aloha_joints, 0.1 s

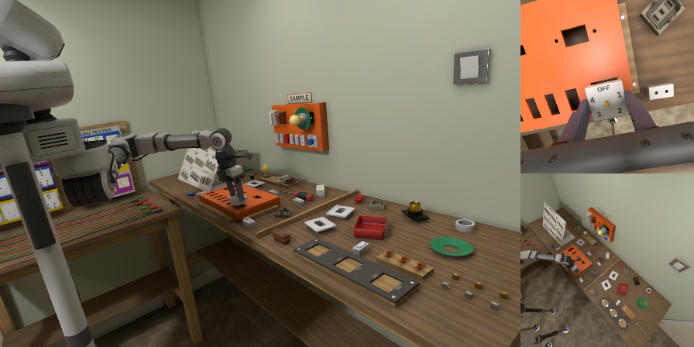R joints -64 96 89 116 90 83 130, 706 45 87, 13 -1 -99, -4 -100 0, 51. Torso joints 645. Base. Camera 132 -922 465, 56 78 -26, 79 -60 -13
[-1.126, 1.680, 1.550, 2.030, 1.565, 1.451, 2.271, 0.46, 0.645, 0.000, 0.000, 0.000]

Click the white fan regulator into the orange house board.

[-1.127, 1.676, 1.555, 2.030, 1.570, 1.445, 2.281, 0.35, 0.645, 0.000, 0.000, 0.000]
